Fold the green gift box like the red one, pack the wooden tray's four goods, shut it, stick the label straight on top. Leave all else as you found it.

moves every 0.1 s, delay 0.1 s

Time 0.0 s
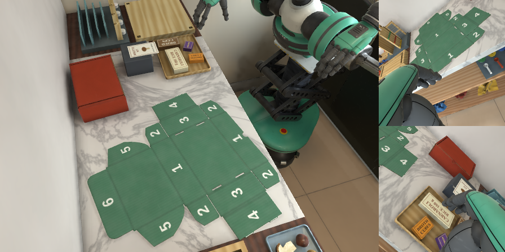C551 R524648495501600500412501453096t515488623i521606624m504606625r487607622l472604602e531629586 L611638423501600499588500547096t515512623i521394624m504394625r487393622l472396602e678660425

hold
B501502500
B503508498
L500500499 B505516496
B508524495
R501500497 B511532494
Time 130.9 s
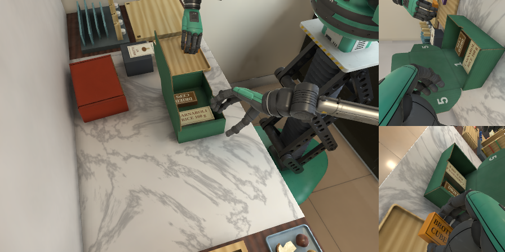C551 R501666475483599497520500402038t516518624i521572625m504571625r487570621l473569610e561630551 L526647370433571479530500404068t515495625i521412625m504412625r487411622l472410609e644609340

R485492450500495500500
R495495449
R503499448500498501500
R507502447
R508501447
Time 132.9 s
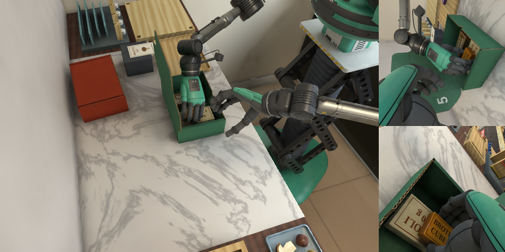C551 R505682409483598495529500404042t516516624i521574625m504573625r487571622l473571610e553632499 L526647370433571479530500404068t515495625i521412625m504412625r487411622l472410609e644609340

Rt500495500i500506500m500507500r500507500l500507500
Rt499494500i500508500m500509500r500510500l500513500
Rt499497500
Rt499499500l500506499
Rr500502500
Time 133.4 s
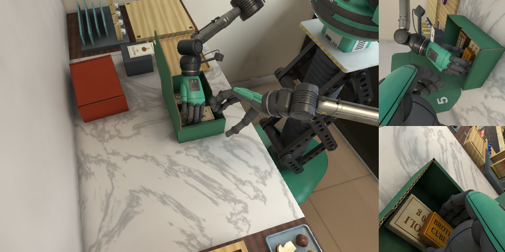C551 R505682409483598495529500404056t516511624i521582625m504582625r487582622l473585610e553632500 L526647370433571479530500404068t515495625i521412625m504412625r487411622l472410609e644609340

hold
hold
hold
R501482500
R500464501
R498454507
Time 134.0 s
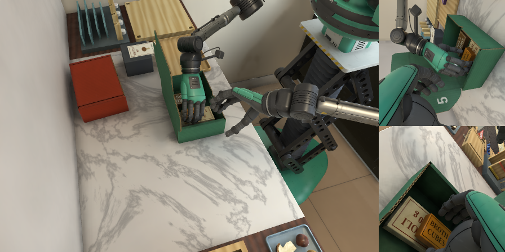C551 R505675409483598495529500404057t515511624i521582625m504583625r487583622l472585609e551631501 L526647370433571479530500404068t515495625i521412625m504412625r487411622l472410609e644609340

R497457516e489489516
R494472532
R490489547
R489498554500500499500
R488498554
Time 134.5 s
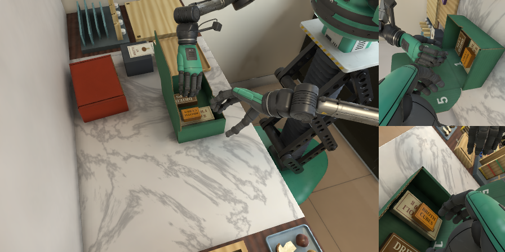C551 R500662427483598495529500404057t515511624i521582625m504583625r487583622l472585609e549630516 L526647370433571479529500404068t515495625i521412625m504412625r487411622l472410609e644609340

R489499554
R489499554
R489499554
R491500554t500498500i500503500m500503500r500503500l500503500
R496503554500505499500t500492500i500508500m500508500r500508500l501505500
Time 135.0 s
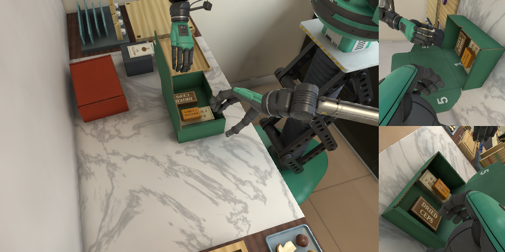C551 R494661456483598495529500404058t515510624i521583625m504583625r487584622l472586609e552630536 L526647370433571479529500404068t515495625i521412625m504412625r487411622l472410609e644609340

R501507553500510499500
R506510553501512500500t500495500
R508512553501514500500l499502499
R509512552500515500500
R509513552500514500500e531486542
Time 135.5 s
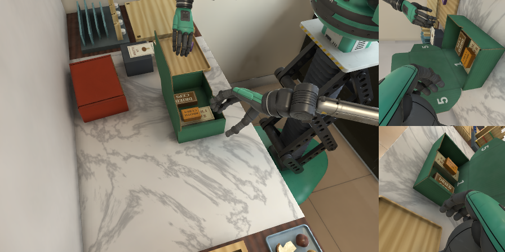C551 R496667485482598499506500400072t515503625i521590625m504591625r487591622l473589609e566629559 L526647370433571479529500404068t515495625i521412625m504412625r487411622l472410609e644609340

R509513552500514500500
R509512551500514500500
R508511545501513499500
R506509537501510499500
R503505521500505500500
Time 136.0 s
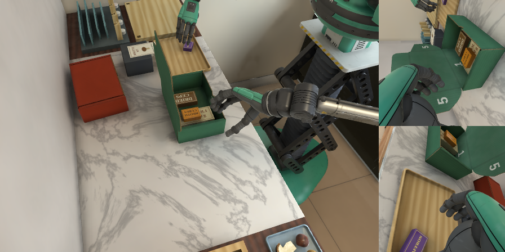C551 R500673511483599503482500402072t515503625i521590625m504591625r487591622l473589609e581618576 L526647370433571479529500404068t515495625i521412625m504412625r487411622l472410609e644609340

R501502507500502500500
hold
hold
R500511500500499500500
R499523500
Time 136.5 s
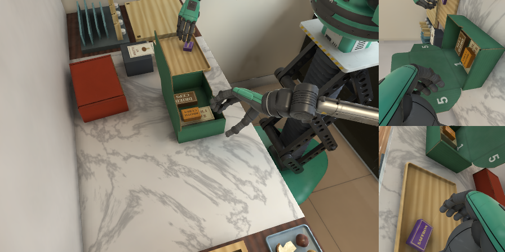C551 R500675513483599503481500402072t515503625i521590625m504591625r487591622l473589609e582618577 L526647370433571479530500404068t515495625i521412625m504412625r487411622l472410609e644609340

R499526500500499500500
R499523500
R500521500
R500518500
R501510500
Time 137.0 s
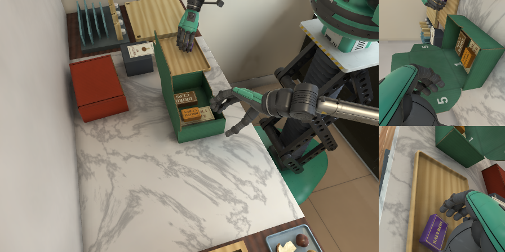C551 R500688513483599503482500402072t515503625i521590625m504591625r487591622l473589609e582624573 L526647370433571479530500404068t515495625i521412625m504412625r487411622l472410609e644609340

R500503501
hold
Rt500502500i500496501m500497500r500498500l500499500
Rt500504500i500493500m500495500r500496500l500497500
Rt500504500i500494500m500495500r500496500l499498500
Rt500504500m500495500r500495500l499501499
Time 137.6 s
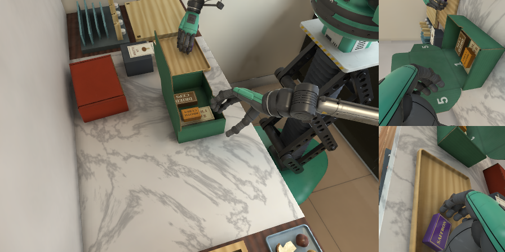C551 R500688512483598502482499402067t515506625i521588625m504587625r487588622l474584611e582625573 L526647370433571479530500404068t515495625i521412625m504412625r487411622l472410609e644609340

Rt500504500i500494500m500495500r500495500l499503498
Rt500504500m500495500r500495500l499504498
Rt500504500i500494501m500495500r500495500l499508498
Rt500504500i500494501m500495500r500495500
Rt500504500m500495500r500495500
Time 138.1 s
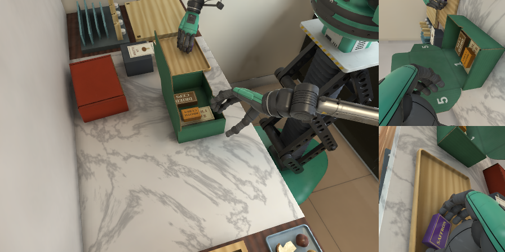C551 R500688512483598502482499402056t515511625i521585625m504579625r487581622l473586610e582625573 L526647370433571479530500404068t515495625i521412625m504412625r487411622l472410609e644609340

Rt500504500i500496500m500495500r500495500
Rt500499500m500500499r500495500
Rm500501500r500494500
Ri500496500r500494500
Rr500494500
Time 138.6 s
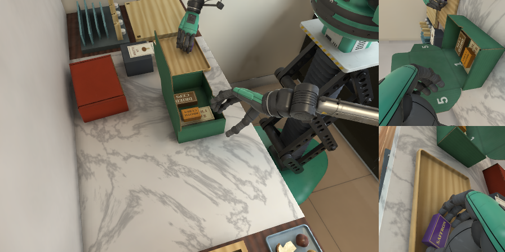C551 R500688512483598502482499402055t515512625i520584626m504578625r487572622l472590609e582625573 L526647370433571479530500404068t515495625i521412625m504412625r487411622l472410609e644609340

Rr500494500
Rr500494500
Rr500494500
Ri501501500r500497500
Rt500505500i500498500m500498500r500512500
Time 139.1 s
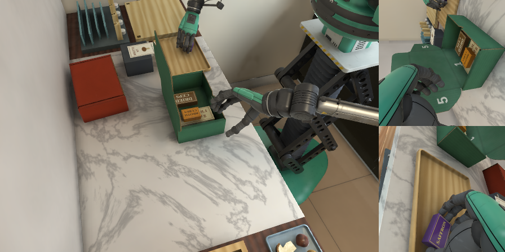C551 R500688512483598502482499402055t515511625i520584626m504578626r487563622l472590609e582625573 L526647370433571479530500404068t515495625i521412625m504412625r487411622l472410609e644609340

Rt500510499i500496500m500497499
Rt500512499i500493500m500496499
hold
Rt500509499i500492500m500492499r500499500
Rm500490499r500498500
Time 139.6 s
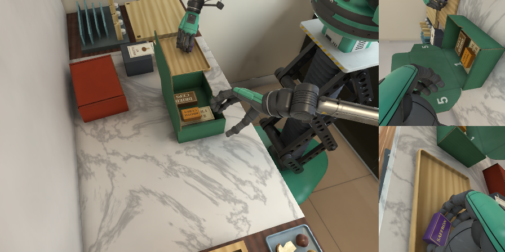C551 R500688512483598502482499402049t516517624i520582626m504579626r487576622l472590609e582625573 L526647370433571479530500404068t515495625i521412625m504412625r487411622l472410609e644609340

Rt499509499i500494499m501489498r500497500
R501500501
R501487501t499510499
R500471500
R499461497
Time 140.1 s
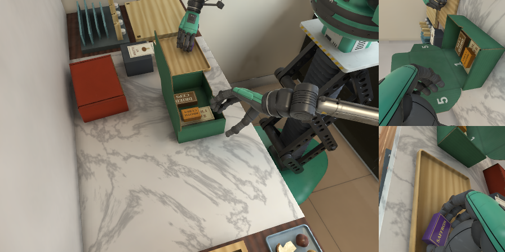C551 R500684513483598503482499402047t516516625i520579625m504577626r487573622l472590609e582622575 L526647370433571479530500404068t515495625i521412625m504412625r487411622l472410609e644609340

R499460491501499500500t499512498i501498500m500492498
R497469476500495500500
R494479462500491500500
R494488453500489499500
R494492449500489500500
